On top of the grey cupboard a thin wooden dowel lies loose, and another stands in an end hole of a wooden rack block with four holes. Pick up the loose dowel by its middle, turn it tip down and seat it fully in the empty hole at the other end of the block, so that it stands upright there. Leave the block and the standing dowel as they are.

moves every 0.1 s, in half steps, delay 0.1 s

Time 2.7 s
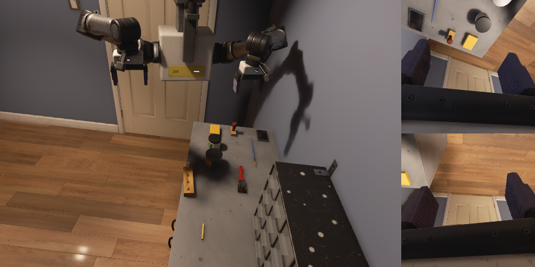C538 R446609451500600500402500482094e396579511 L558615464500600500402500482094e594584533

B557484498
B563483498
B566483498
B568482498
B568482498
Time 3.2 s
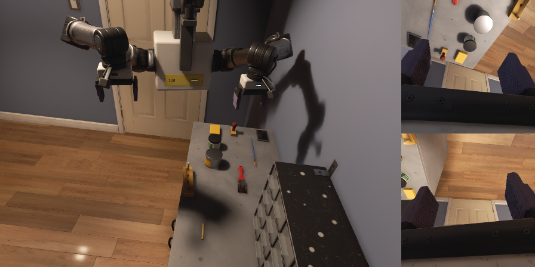C538 R443609419500600500402500482094e392579478 L554615431500600500402500482094e590584499

B566482498
B562483498
B556485498
B549488498
B540490499
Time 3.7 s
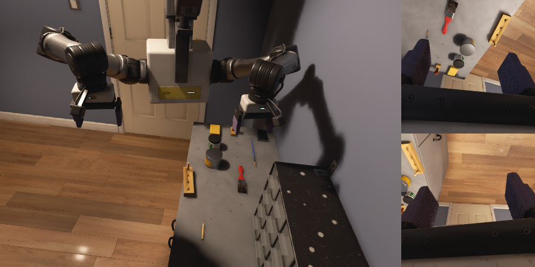C538 R439609386500600500401500483094e389579447 L550615397500600500401500483094e587584466

B530492499
B519495499
L500502502
hold
hold
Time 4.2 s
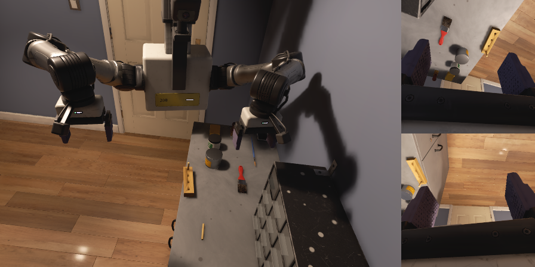C538 R438609375500600500401500483094e388579438 L549615385500600500401500483094e586584457

hold
hold
hold
hold
R524514501500502500460
R549530499500502500460
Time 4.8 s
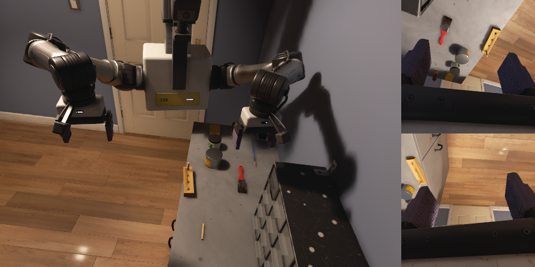C538 R438609375500600500401500484094e389580438 L549615386500600500401500484094e586584457

R575546500498504500460
R588554498498506500460
R596560500498506500460e554506472
R596564500498504500461e558508472
R592566499498506500500e560512473
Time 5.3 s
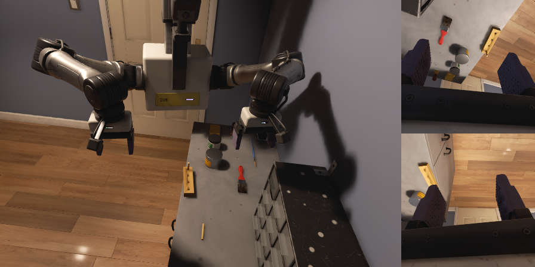C538 R459622375500600499401500488061e401582431 L549615386500600500401500483094e586584457

R590568499498506500500e562518471
R590568499496506499500e564520473
R587570500496506499500
R586574500498506500500
R584576499498506500500
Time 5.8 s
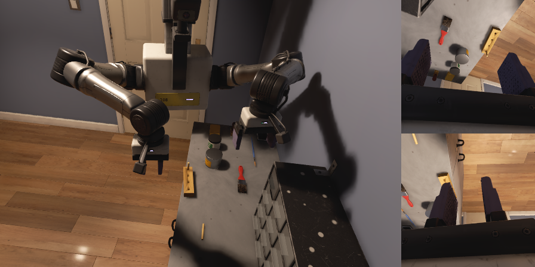C538 R482640375499600497400499493035e418588424 L549615386500600500401500483094e586584457

R582580499498506500500
R577582500496508499500e570536483
R573584500496508499500e568540486
R571586499496508499500e572546487
R567590498498506500500e567554490
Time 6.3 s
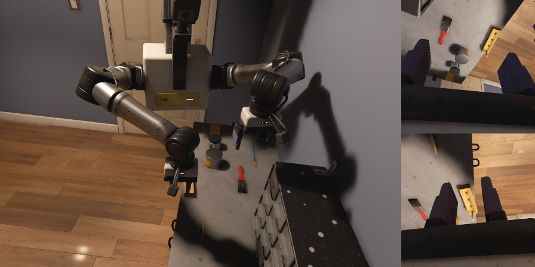C538 R502661375499600494400499500035e436599419 L549615386500600500401500484094e586584457

R565594500498506500500e567560492
R559596499496508499500e562562495
R553596500496508499500e559562499
R541584500496506499500
R531568500498506500500
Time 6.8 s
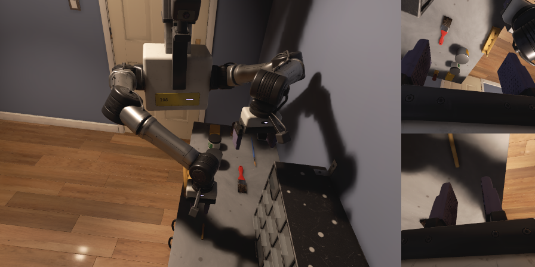C538 R517685375499600492400499506035e452614418 L549615386500600500401500484094e586584457

R518544499
R508526500
R502510498498500500500
hold
hold
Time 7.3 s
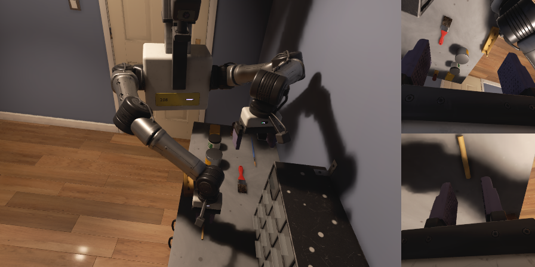C538 R521694374499600491400499508035e456619418 L549615386500600500401500484094e586584457

hold
R500520488500500498485
R498540477
R500552480
R500546488
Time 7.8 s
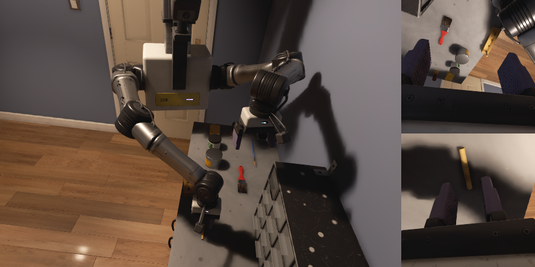C538 R520700371500600492400500508035e457626418 L549615386500600500401500483094e586584457

R501534496
R500518500
R500508500
hold
hold
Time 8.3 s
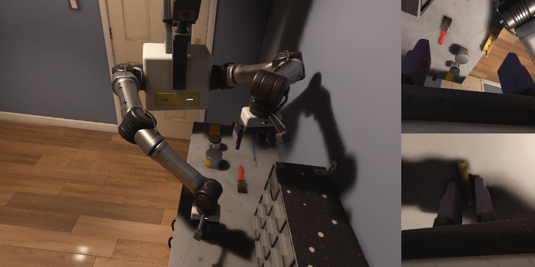C538 R521705371500600492400500508020e459629419 L549615386500600500401500484094e586584457

R500500500500500500480
hold
hold
hold
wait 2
R500498500
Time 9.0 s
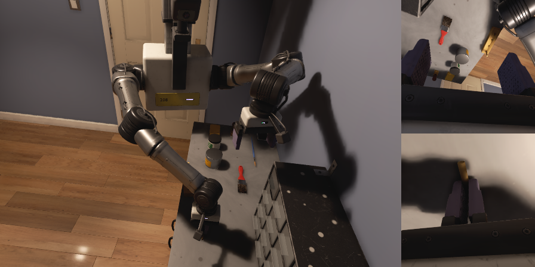C538 R521705371500600491400500508006e459629419 L549615386500600500401500483094e586584457

R498482502502502498500
R497464504507506495500
R497454507516512491500
R497456514525516486500
R494460519530518483500
R494462521530520483500
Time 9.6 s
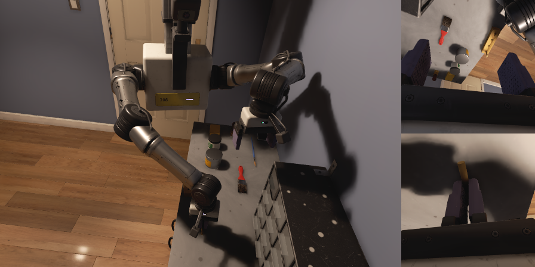C538 R520696373507600504402506518006e453626417 L549615386500600500401500484094e586584457

R491466525528520483500
R493468527528520483500
R491470527530520483500e459494492
R491472527530520483500
R489474528530518483500
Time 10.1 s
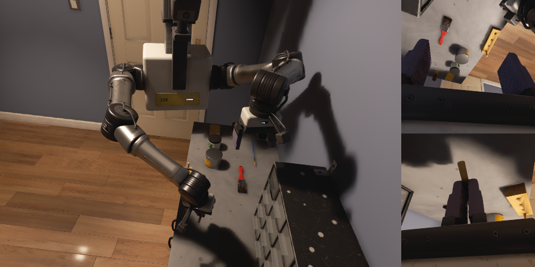C538 R518687379524593526408513537006e442624414 L549615386500600500401500483094e586584457

R489478528530518483500
R489482528530520483500
R491484529528520483500
R489488528528520483500
R489490526528518483500
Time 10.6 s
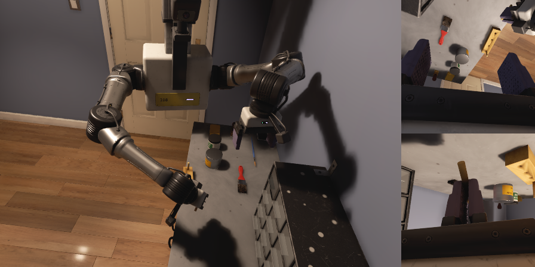C538 R515682387543580542419515556006e428628413 L549615386500600500401500484094e586584457

R491492525530520483500
R492494523530520483500
R492498519528520483500
R495502517528518483500
R497506514530518483500
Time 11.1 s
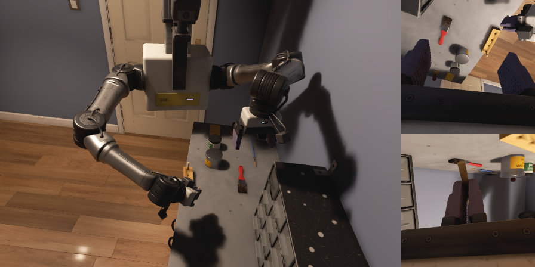C538 R513681392562560550432510573006e417636414 L549615386500600500401500484094e586584457

R498506510528518483500
R497508506523516486500
R499508504518512489500
R502506502511508494500
R502504500507506497500
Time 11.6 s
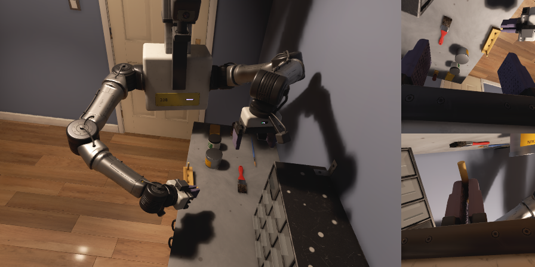C538 R512682394575541552443501582006e412645416 L549615386500600500401500483094e586584457

R500502500502502498500
R500500500
hold
hold
R495502513e487492502
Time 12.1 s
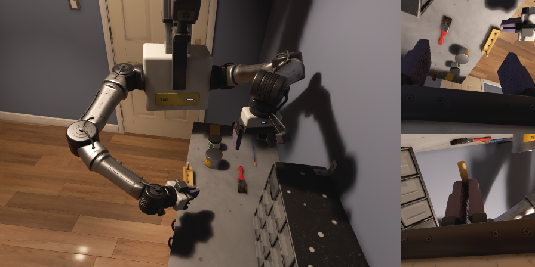C538 R513683395577539551444500583006e411646416 L549615386500600500401500483094e586584457

R490506531
R484508544
R482512552
R484514554
R488516553
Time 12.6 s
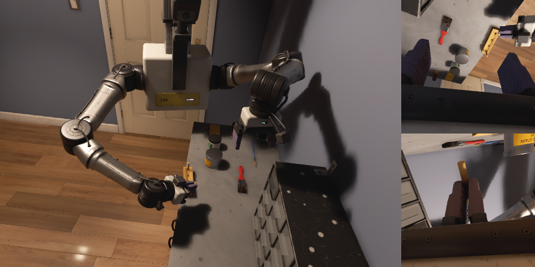C538 R510685404577539551445500583006e403646417 L549615386500600500401500484094e586584457

R493518539
R498518524
R502516513
R503512505
R504508503
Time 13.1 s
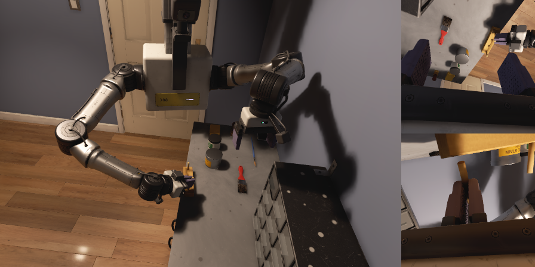C538 R508689412577539551444500583006e401648419 L549615386500600500401500483094e586584457

R502504500
R502502500503500496500
R502502500506500491500
R498500500512500482500e496534509
R494500497519500473500
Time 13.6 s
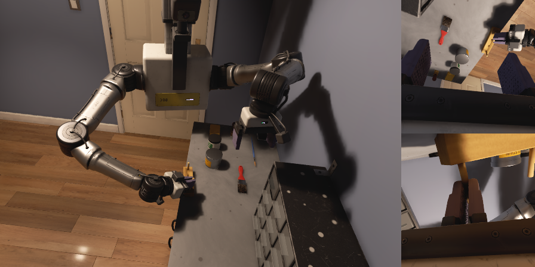C538 R509690412578534552444500583006e401652420 L549615386500600500401500484094e586584457

R491500492522500468500
R489502494520500469500
R491502494514500480500
R494502497
R498502498
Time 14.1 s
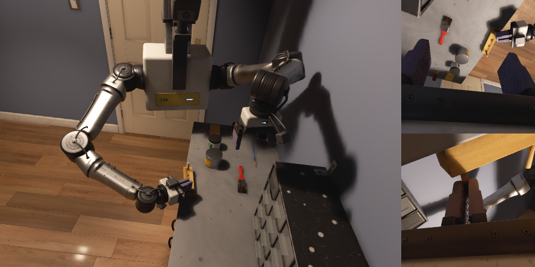C538 R507690410583508556444500583006e400664424 L549615386500600500401500484094e586584457

hold
hold
hold
R500506500
R500514500
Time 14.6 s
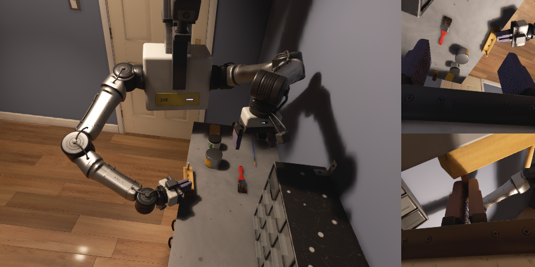C538 R507691410583508556444500583006e400664424 L549615386500600500401500483094e586584457

R500516500
R500514500
R500510500
hold
R500502500
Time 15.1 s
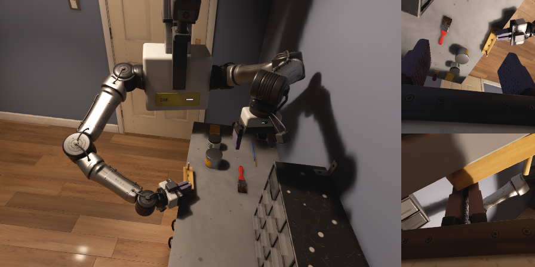C538 R507694410583508556444500583006e401666424 L549615386500600500401500484094e586584457

R500502500
hold
hold
R500502500500502500520
hold
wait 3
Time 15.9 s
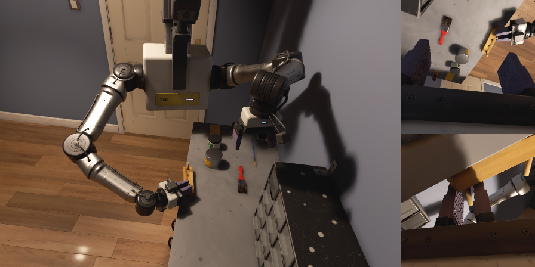C538 R507694410583508555445500583026e401666424 L549615386500600500401500484094e586584457

hold
R493498497
R478494486
R464486477
R453478469
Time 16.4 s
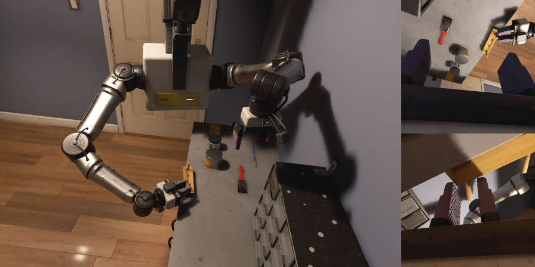C538 R503693408583508555445500584026e398665425 L549615386500600500401500484094e586584457

R449470466e474472497
R449466466
R457466470
R466472477
R478482486
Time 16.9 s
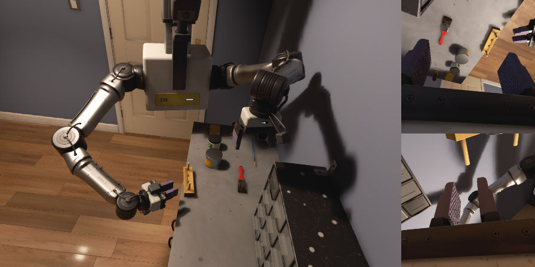C538 R491685400583508555445500583026e392659425 L549615386500600500401500484094e586584457

R491492494
hold
hold
hold
hold
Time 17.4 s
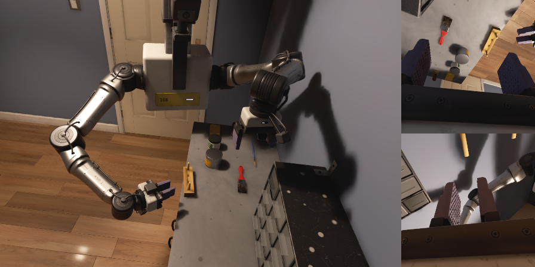C538 R490684399583508555445500583026e391658425 L549615386500600500401500483094e586584457

hold
hold
hold
hold
hold
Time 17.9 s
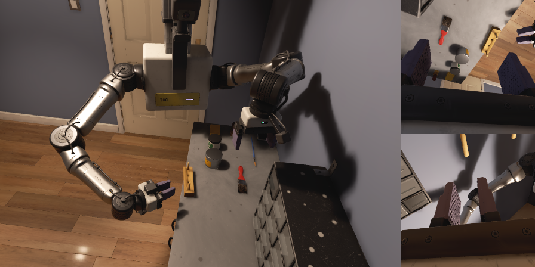C538 R490684399583508555445500583026e391658425 L549615386500600500401500484094e586584457

done
